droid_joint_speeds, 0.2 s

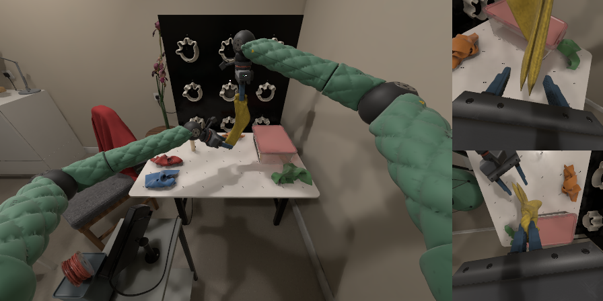R joints 97 22 -80 76 -88 104 -43, 908 -39 382, 0 -1 -100, 99 14 0, 6. L joints 64 40 -70 99 85 -40 163, 871 22 150, 35 -76 -54, -91 -42 0, 65. Torso joints 644. Base. Head 2 36. Camera 154 5 637, 80 3 -60, 4 -100 0

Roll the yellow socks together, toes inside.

[0.01, 0.00, 0.00, 0.00, 0.00, 0.01, 0.00, 0.94, 0.04, -0.18, -0.11, -0.18, -0.03, 0.08, -0.01, 0.45, -0.008, 0.000, 0.000, 0.00, 0.00, 0.00]
